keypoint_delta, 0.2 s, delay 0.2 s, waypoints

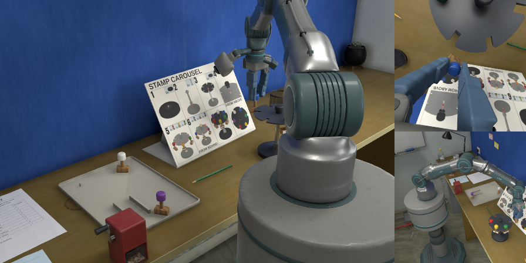R 193 576 1495, -1 100 -1, -78 -1 -62, 24. Base. Camera 755, -1 43 90, 100 1 0

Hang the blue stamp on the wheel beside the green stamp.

R538503502483499486520500515 B501501500
